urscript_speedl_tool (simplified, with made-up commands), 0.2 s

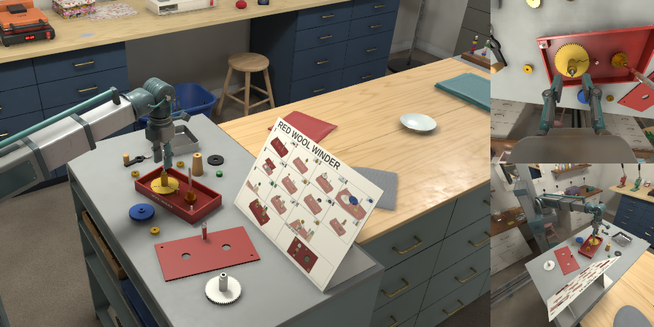R -220 872 1297, 0 100 0, 74 0 -68, 35. Base. Camera 986, 2 56 83, 100 -4 0

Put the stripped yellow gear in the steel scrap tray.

speedl(in_tool([0.000, -0.001, 0.050, 0.00, 0.00, 0.00]), a=5)
rq_move(162)
set_base([0.000, 0.000, 0.00])
